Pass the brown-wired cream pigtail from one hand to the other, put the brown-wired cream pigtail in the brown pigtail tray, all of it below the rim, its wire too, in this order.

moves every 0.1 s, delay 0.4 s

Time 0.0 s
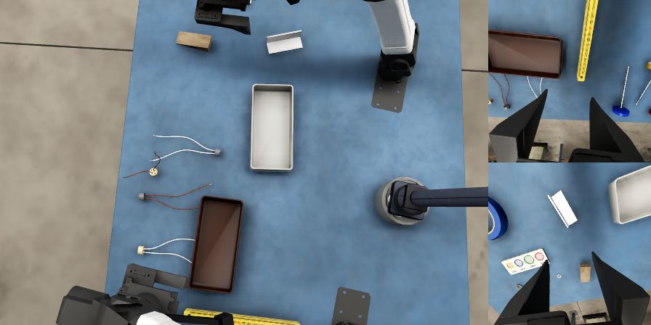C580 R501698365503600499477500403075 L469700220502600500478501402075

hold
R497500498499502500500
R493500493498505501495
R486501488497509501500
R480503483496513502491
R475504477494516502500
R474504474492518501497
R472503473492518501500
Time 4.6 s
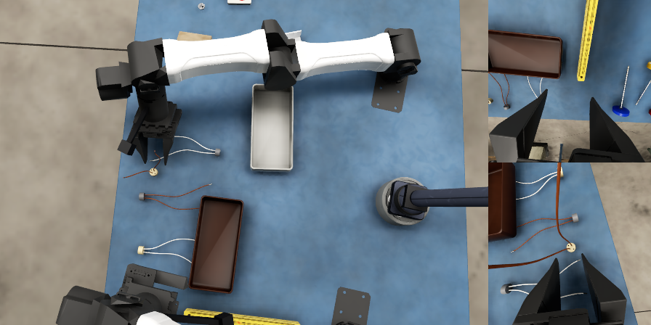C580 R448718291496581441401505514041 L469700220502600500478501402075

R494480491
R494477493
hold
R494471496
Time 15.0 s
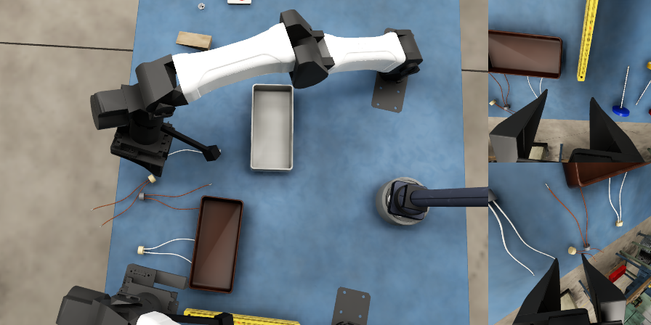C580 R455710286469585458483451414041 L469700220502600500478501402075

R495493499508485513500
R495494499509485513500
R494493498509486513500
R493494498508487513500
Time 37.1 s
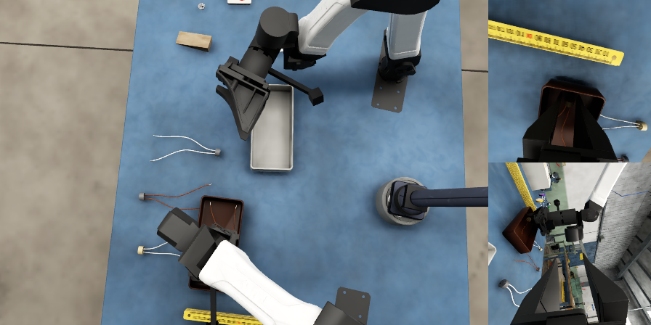C580 R501681299457491410503400508045 L482722231500599489401501510026

L497458501501499502500
L496452496502498503519
L492453486503493505500
L488458476504489506500
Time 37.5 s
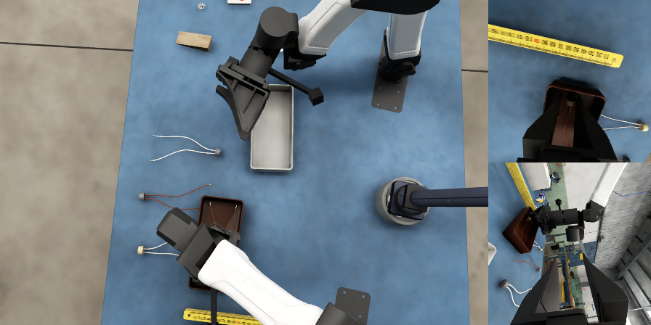C580 R501681299457491410503400508045 L484720230503599487401504510026

L488467474505488505500
L490474478504489505500
L494482485503493504500
L497488490503495503500
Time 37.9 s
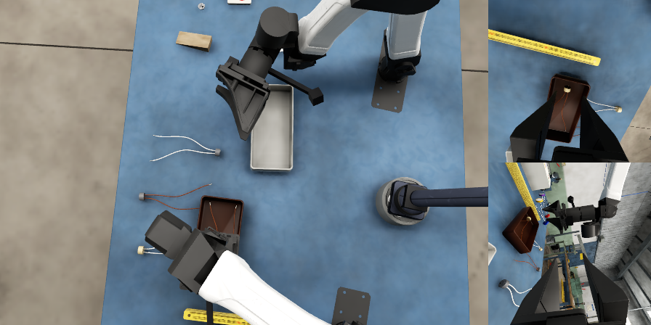C580 R501681299457491410503400508045 L481703227500599490400500504045

L498492495
hold
hold
hold
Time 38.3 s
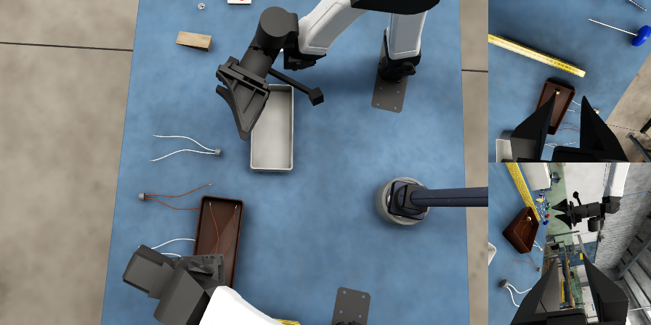C580 R501681299457491410503400508045 L478695219496600493400496492045

hold
hold
hold
hold
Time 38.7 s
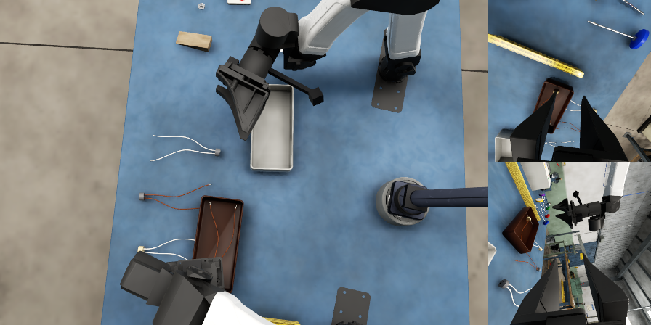C580 R501681299457491410503400508045 L478694218496600494401495490045

hold
hold
hold
hold
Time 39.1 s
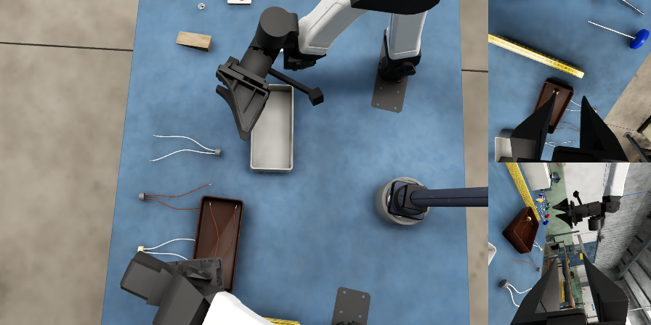C580 R501681299457491410503400508045 L478694218496600494401495490045

hold
hold
hold
hold
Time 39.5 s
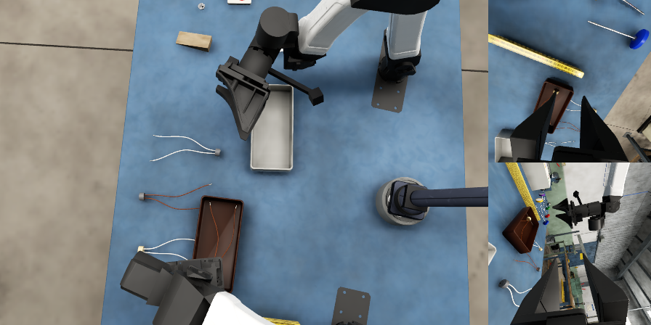C580 R501681299457491410503400508045 L478694218496600494401495490045

done
